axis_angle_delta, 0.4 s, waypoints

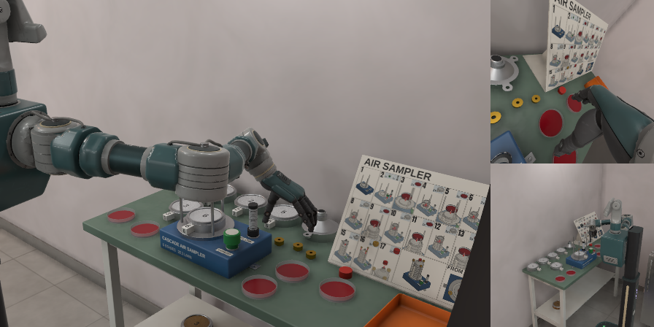R 465 -499 146, 0 0 -100, 34 -94 0, 96, tips 15 -12 123, 21 100 126, 4 105 125, -13 106 122, -28 104 102. Base. Camera -645 -1106 772, 78 52 -35, 55 -83 -1

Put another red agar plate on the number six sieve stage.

position: 0.5 -1.2 -9.8; rotation: 0.01 -0.04 -1.00 6.7; thumb: 0.0 0.0 0.0; index: 0.0 0.5 -0.1; middle: 0.0 0.0 0.0; ring: 0.0 0.0 0.0; little: 0.0 0.0 0.0
base: 0.0 0.0 0.0
